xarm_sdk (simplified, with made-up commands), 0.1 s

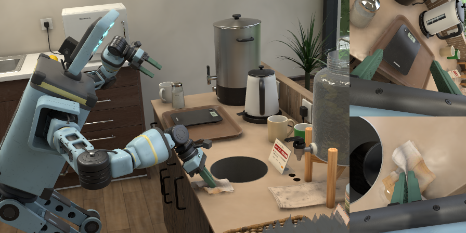R 563 -473 868, 51 -22 -83, -39 -92 0, 4. L 501 262 1086, 76 -17 -63, 29 -78 56, 90. Camera 217 -1880 1665, 16 92 -35, 98 -19 -8
right.set_servo_cartesian([563.5, -472.9, 868.4, 179.7, -33.8, -22.6])
right.set_gripper_position(28)
left.set_servo_cartesian([501.4, 262.2, 1085.6, 138.5, -33.1, 46.1])
left.set_gripper_position(694)

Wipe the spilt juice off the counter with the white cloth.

right.set_servo_cartesian([574.4, -464.3, 866.4, 179.7, -33.9, -22.5])
right.set_gripper_position(40)
left.set_servo_cartesian([501.9, 262.0, 1085.4, 138.5, -33.1, 46.0])
